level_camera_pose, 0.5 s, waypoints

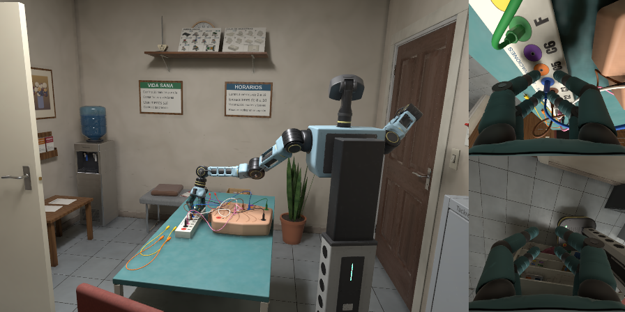R 807 503 1770, 10 100 -1, 9 -2 -100, 24, tips 18 -20 131, 19 20 131, -19 20 131, -19 -20 131. L -207 623 1585, -19 95 -23, 88 6 -47, 18, tips 19 17 131, 19 -17 131, -19 -10 130, -19 7 129. Base. Camera 693, 0 19 98, 100 -2 0
R702626692510600499509498400024t500500500i500500500m500500500r500500500 L448656646481595477588506453018t500500500i500500500m500500500r500500500 B500500500

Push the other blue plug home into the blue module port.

R701626693510599499509498400023m500501500 L448659646482596477588505453018m500518492r500486494
